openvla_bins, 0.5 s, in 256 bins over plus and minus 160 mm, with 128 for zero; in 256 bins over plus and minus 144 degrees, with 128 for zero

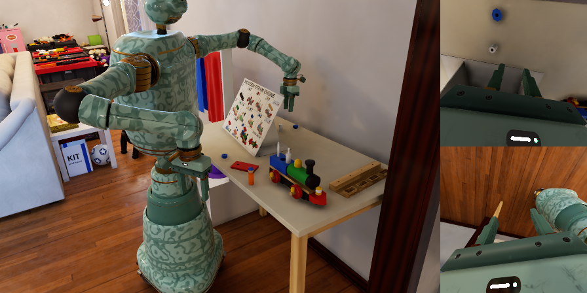R -76 135 969, 7 90 42, -85 -17 50, 68. L 343 -194 1676, 2 91 41, 32 38 -87, 38. Base. Camera 711, -6 -90 -43

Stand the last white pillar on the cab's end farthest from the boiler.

128 128 128 128 128 128 158 111 160 193 129 122 123 88 128 128 128
